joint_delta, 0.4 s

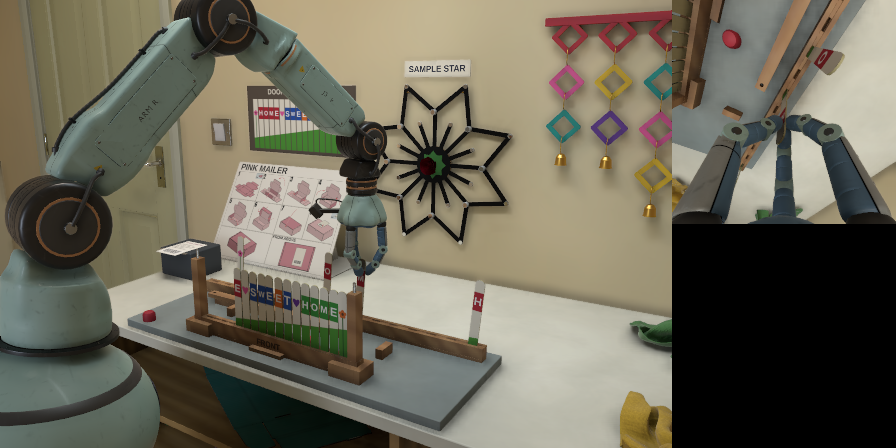R joints 10 31 94 2 48 -19, 512 -97 149, 0 0 -100, 99 14 0, 5, tips 0 -11 147, 9 5 147, -9 5 147. Torso joints 283. Base. Camera -364 -849 522, 71 66 -24, 68 -73 -2

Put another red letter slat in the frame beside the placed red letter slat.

R501489495500516500501t500519488i477486482m524486481 B500500500
